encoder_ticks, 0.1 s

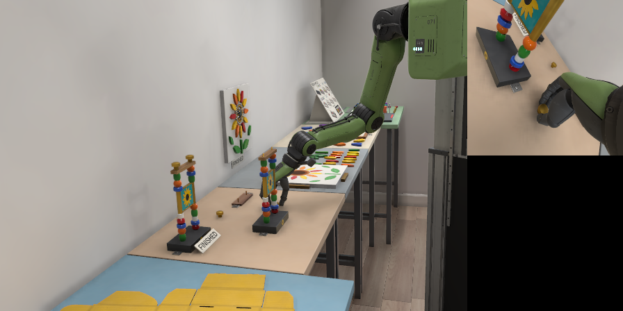R joints -9 22 94 -54 27, 428 -346 20, -4 -12 -99, 94 -33 0, 19, tips 15 27 124, 24 61 126, 6 61 126, -10 40 66. Torso joints 837. Base. Camera 1314 970 554, -48 -85 -22, -86 50 -6
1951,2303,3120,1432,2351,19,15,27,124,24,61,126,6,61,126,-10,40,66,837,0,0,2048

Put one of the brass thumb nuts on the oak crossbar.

1951,2303,3120,1432,2351,3,16,39,122,23,54,124,6,59,124,-10,40,64,837,0,0,2048
